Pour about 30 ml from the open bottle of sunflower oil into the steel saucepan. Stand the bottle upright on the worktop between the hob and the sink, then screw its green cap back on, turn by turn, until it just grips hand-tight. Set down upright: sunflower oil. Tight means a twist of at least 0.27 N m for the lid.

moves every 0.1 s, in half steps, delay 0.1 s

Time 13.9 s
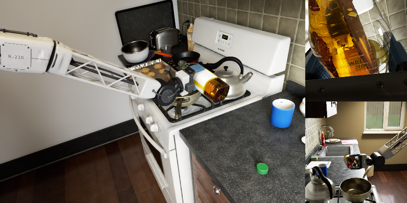C532 R534607464587500549510402482079e376522375

R498498499495500496500
hold
R500496500
hold
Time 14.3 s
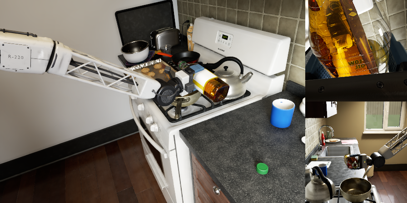C532 R534607464587500549509402484079e376521375

hold
hold
hold
hold
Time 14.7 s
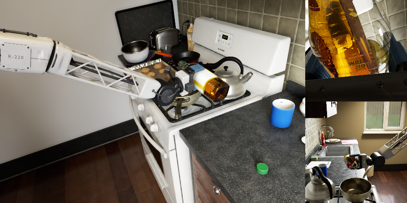C532 R534607464587500549509402484079e376521375

hold
hold
hold
hold
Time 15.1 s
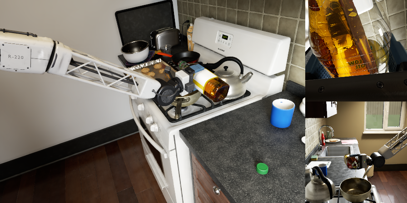C532 R534607464587500549509402484079e376521375

hold
hold
hold
hold
